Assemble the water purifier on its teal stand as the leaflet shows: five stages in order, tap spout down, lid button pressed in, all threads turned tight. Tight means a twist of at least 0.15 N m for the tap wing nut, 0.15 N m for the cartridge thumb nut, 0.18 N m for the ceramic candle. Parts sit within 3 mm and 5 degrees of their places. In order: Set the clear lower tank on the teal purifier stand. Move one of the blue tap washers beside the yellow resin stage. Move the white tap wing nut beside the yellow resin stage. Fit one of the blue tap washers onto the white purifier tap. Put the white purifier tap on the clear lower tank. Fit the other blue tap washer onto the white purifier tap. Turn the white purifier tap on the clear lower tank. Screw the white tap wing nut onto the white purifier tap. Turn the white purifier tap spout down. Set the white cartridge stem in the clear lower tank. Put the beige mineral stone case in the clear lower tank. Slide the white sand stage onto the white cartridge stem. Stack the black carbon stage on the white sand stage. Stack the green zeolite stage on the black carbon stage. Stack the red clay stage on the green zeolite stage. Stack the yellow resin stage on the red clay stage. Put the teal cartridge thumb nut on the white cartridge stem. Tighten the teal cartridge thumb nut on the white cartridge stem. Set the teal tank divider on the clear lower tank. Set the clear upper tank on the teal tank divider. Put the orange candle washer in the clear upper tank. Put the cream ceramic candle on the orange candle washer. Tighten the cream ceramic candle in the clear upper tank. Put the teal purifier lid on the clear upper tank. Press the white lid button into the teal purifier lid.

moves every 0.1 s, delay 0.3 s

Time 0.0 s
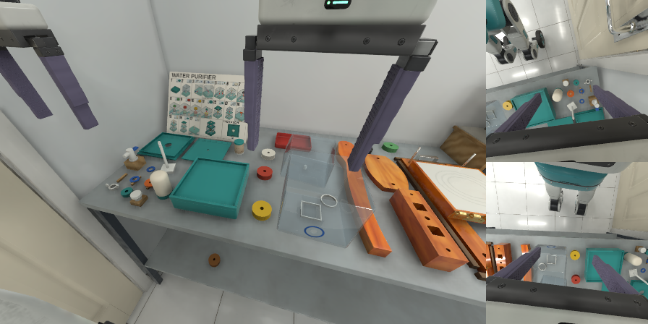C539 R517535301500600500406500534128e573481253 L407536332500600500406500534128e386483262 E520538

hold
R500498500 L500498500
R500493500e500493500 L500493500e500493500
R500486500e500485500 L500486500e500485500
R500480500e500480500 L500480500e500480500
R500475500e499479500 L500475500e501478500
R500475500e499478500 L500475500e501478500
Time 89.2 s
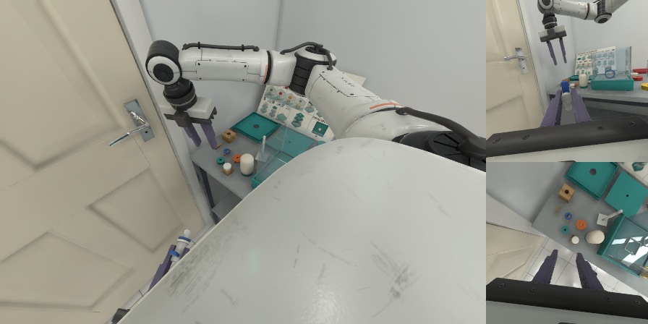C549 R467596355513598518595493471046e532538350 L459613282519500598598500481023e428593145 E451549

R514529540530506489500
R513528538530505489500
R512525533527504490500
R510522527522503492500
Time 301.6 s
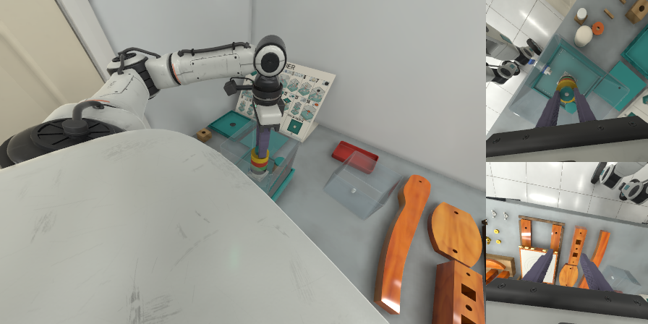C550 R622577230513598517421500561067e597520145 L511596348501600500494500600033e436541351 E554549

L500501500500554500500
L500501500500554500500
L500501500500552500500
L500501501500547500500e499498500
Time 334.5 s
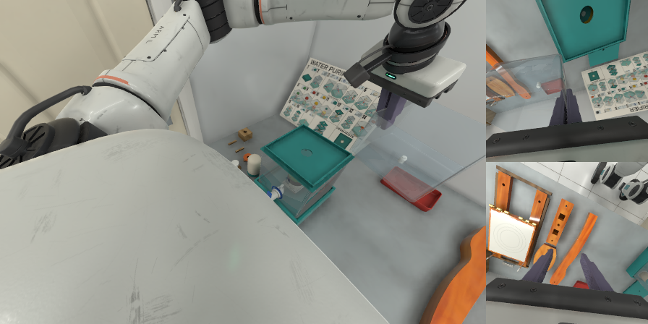C550 R622578230513598517421500562067e597520145 L580561336544587522457499590003e481511348 E554549

L498499501499500499500 B500500560
B500500556
L500499499 B500500545
B500500529
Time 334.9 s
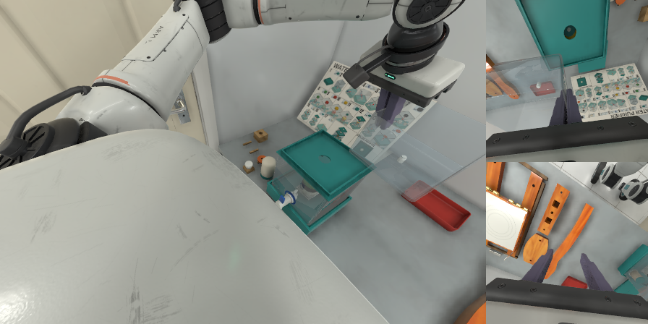C550 R622578230513598517421499561067e597520145 L580561336544587522456500590003e480511348 E554549

L501499498 B500500512
R500500498 L502499498
hold
hold
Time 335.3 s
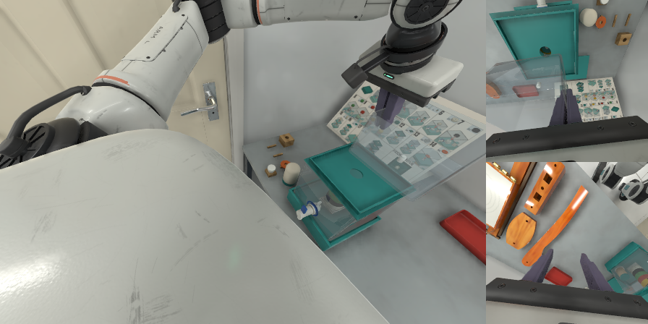C550 R622578230513598517421500561067e597520145 L580561336545587522456500590003e480511348 E554549

L499499500
hold
hold
L498499500
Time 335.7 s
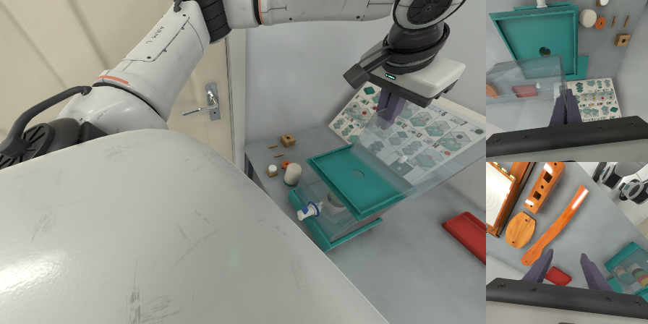C550 R622578230513598517421500562067e597520145 L580561336544587522456500590003e480511348 E554549

L491501500499501499500
L481502500499502499500
L471504500499503500500
L466505500499504500500
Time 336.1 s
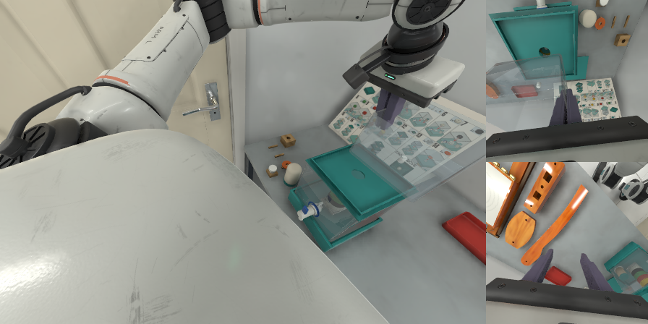C550 R622578230513598517421500562067e597520145 L580561336544587522456500590003e480511348 E554549

L469505500499503500500
L477504500499502500500
L488502499
L496500499
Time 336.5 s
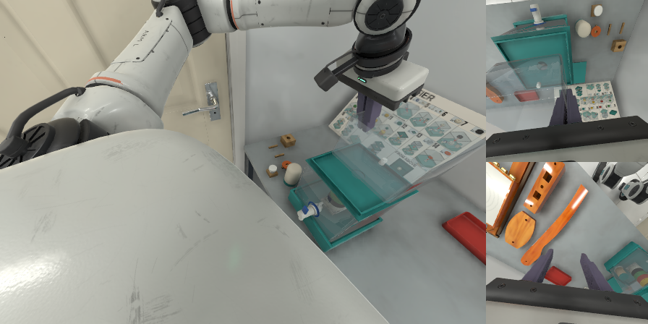C550 R622578230513598517421499561067e597520145 L569563336546587520461500592003e469514351 E554549

hold
hold
hold
L500502500501500502500
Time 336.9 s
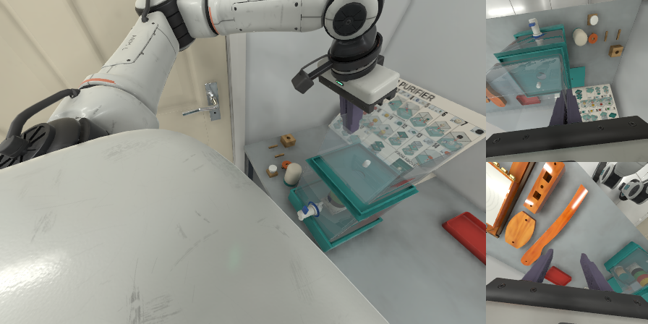C550 R622578230513598517421499562067e597520145 L562564336546587519462500593003e462515352 E554549

L500505500502500505500
L500507499
L500507499
L502504499
L505501498
